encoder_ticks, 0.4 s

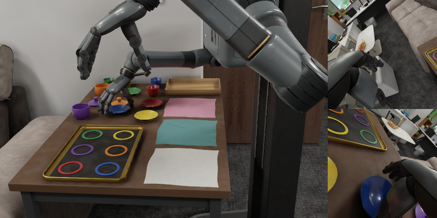R joints -14 31 -10 120 38 -60 -17, 462 -253 19, 5 2 -100, 84 55 5, 96, tips 17 -19 118, 30 112 120, 6 113 121, -19 113 117. L joints -12 66 47 132 78 -96 21, 415 442 389, 0 0 -100, -100 0 0, 96, tips 17 13 122, 29 -106 123, 6 -107 125, -18 -107 121. Torso joints 660. Base. Camera 377 1150 584, -7 -92 -38, -99 9 -4
1890,2403,1939,3414,2482,1369,1860,96,17,-19,118,30,112,120,6,113,121,-19,113,117,1916,2803,2577,3548,2934,950,2288,96,17,13,122,29,-106,123,6,-107,125,-18,-107,121,660,0,0,2048

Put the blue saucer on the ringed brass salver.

1881,2409,1940,3413,2492,1372,1850,96,17,-19,119,30,112,119,6,113,121,-19,113,117,1917,2804,2576,3547,2934,951,2289,96,17,13,122,29,-106,123,6,-107,125,-18,-107,121,660,0,0,2048
